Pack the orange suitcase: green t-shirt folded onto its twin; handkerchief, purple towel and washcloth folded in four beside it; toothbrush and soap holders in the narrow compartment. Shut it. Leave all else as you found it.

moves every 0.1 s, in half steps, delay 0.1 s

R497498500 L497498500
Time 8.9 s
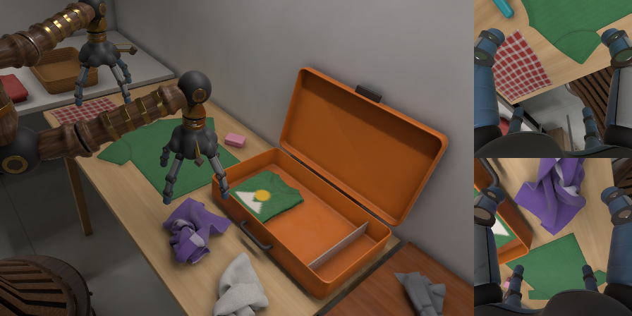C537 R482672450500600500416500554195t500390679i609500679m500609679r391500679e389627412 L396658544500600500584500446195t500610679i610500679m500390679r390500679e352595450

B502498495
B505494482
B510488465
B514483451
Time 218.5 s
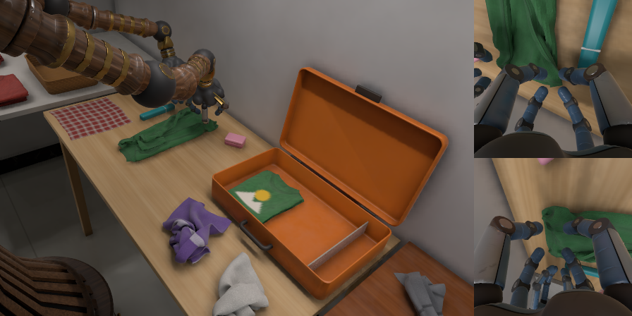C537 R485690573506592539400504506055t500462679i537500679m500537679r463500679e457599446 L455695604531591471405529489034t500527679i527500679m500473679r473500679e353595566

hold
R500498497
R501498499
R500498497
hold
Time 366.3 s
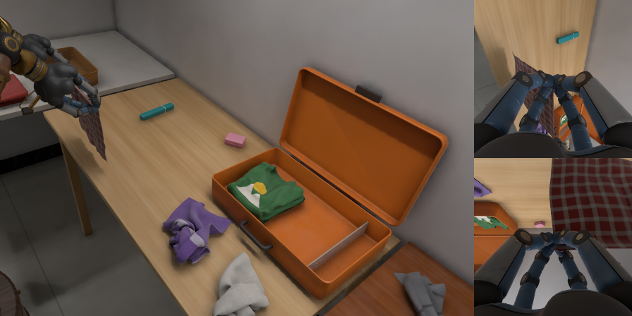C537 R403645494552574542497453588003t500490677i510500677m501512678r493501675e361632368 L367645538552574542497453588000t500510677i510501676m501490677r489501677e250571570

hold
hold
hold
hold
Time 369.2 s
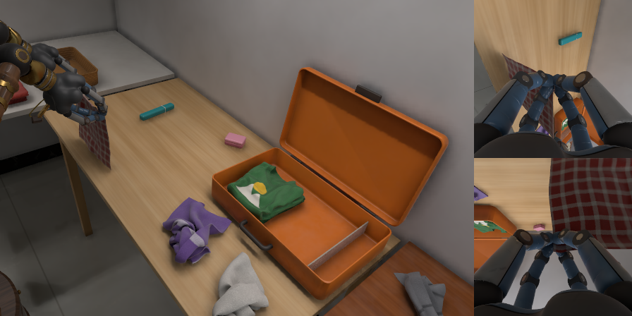C537 R407653497553574542497453588003t500490677i510500677m501512678r493501675e360632368 L372654541552574542497453588000t500510677i510501676m501490677r489501677e251575568

R520516514 L520516514
R517518514 L518516516
R520518514 L518518516
R520518514 L518518516
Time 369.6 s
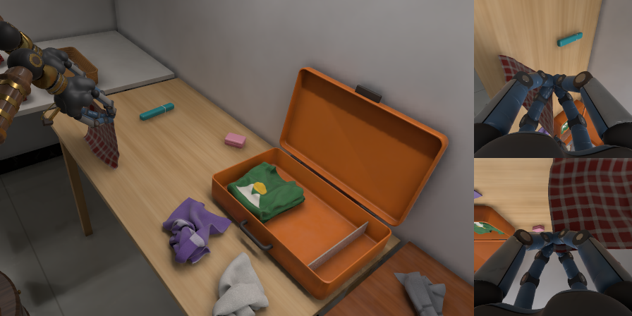C537 R412658501552574541497453588003t500490677i510500677m501512678r493501675e362631371 L377658545552574542497453588000t500510677i510501676m501490677r489501677e254576567

R520518514 L520518514
R518520513 L518520513
R518520513 L518520513
R517520514 L517520514
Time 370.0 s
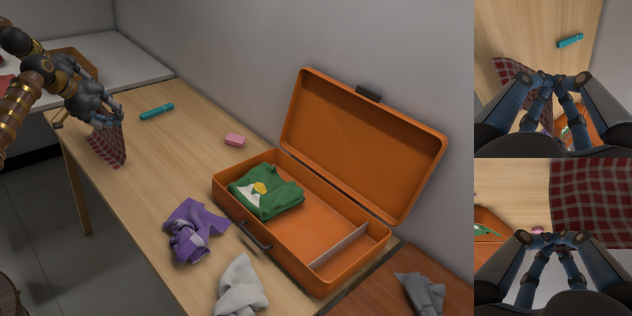C537 R416663505553574541497453588003t500490677i510500677m501512678r493501675e364630374 L381663549552575542497453588000t500510677i510501676m501490677r489501677e257578566

R517520514 L517520514e517502494
R517520514 L517520514
R518520513 L517520514
R518522513 L517520514
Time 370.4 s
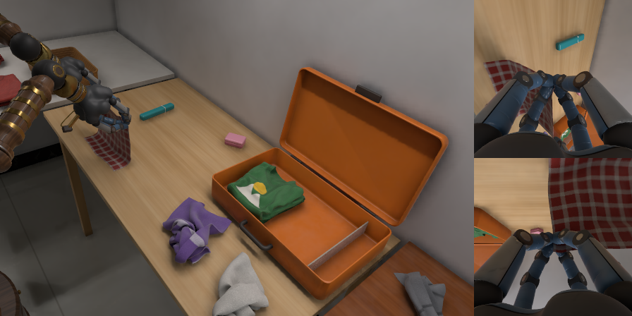C537 R421668509553574541497453588003t500490677i510500677m501512678r493501675e366629377 L386668552552574542497453588000t500510677i510501676m501490677r489501677e260579565

R516520513e520488514 L518520513
R517520511 L517520511
R518520513 L517520511
R518520513 L517520514
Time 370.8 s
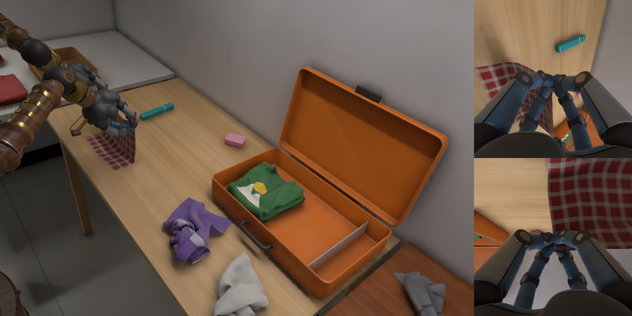C537 R425673512552574542497453588003t500490677i510499677m501512678r493501675e369627379 L390673556552574542497453588000t500510677i510501676m501490677r489501677e263581563

R516520513 L516520513
R513518510 L514518511
R511514508 L513514510
R510512507 L510512507
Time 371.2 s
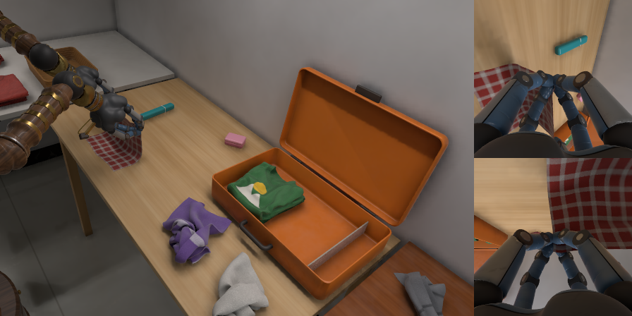C537 R429678515553574542497453588003t500490677i510500677m501512678r493501675e371625383 L394678559552574542497453588000t500510677i510501676m501490677r489501677e267583561

R508510506 L507510504
R506506503 L503506503
L501502501
R499500499
